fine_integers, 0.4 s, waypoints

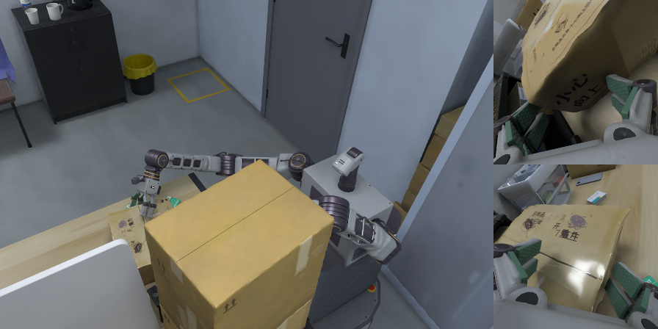R 766 -382 119, 60 46 -66, 10 -86 -51, 112. L 660 -148 67, 79 -6 -61, -39 -82 -43, 106. Camera 1049 777 1468, -41 -60 -68, -84 54 3
76580,-38238,11940,-24596,1042,-8546,11200,65983,-14769,6681,-25021,8292,-12650,10617

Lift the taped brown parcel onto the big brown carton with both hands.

76331,-36101,14001,-24035,1544,-8109,11194,66209,-16261,8177,-24697,8678,-12464,9959
